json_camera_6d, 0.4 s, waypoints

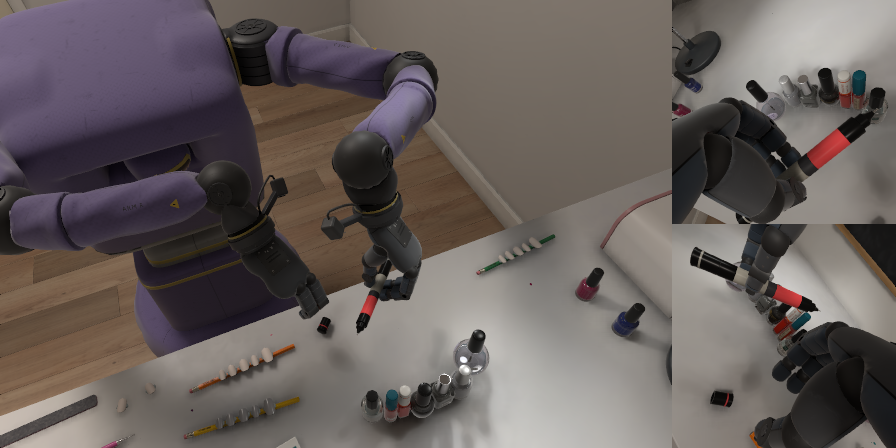R -57 109 712, 6 64 76, 68 53 -50, 36, tips 17 14 106, 26 66 106, 7 66 106. L 64 88 693, -28 64 72, -89 -46 6, 9, tips 17 -27 105, 26 -52 106, 7 -52 106. Camera 1474, -6 -64 -77
{"right": {"position": [-0.057, 0.109, 0.712], "rotation": [0.726, -0.552, 0.410, 0.685, 0.531, -0.499], "gripper": 0.036, "thumb": [0.017, 0.014, 0.106], "index": [0.026, 0.066, 0.106], "middle": [0.007, 0.066, 0.106]}, "left": {"position": [0.064, 0.088, 0.693], "rotation": [-0.369, 0.620, -0.692, -0.886, -0.459, 0.062], "gripper": 0.009, "thumb": [0.017, -0.027, 0.105], "index": [0.026, -0.052, 0.106], "middle": [0.007, -0.052, 0.106]}}

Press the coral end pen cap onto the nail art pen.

{"right": {"position": [-0.034, 0.143, 0.754], "rotation": [0.726, -0.553, 0.410, 0.686, 0.532, -0.496], "gripper": 0.036, "thumb": [0.017, 0.015, 0.106], "index": [0.026, 0.066, 0.106], "middle": [0.007, 0.066, 0.106]}, "left": {"position": [0.074, 0.078, 0.694], "rotation": [-0.326, 0.553, -0.767, -0.801, -0.592, -0.087], "gripper": 0.000, "thumb": [0.022, -0.060, 0.089], "index": [0.026, -0.029, 0.094], "middle": [0.007, -0.039, 0.100]}}
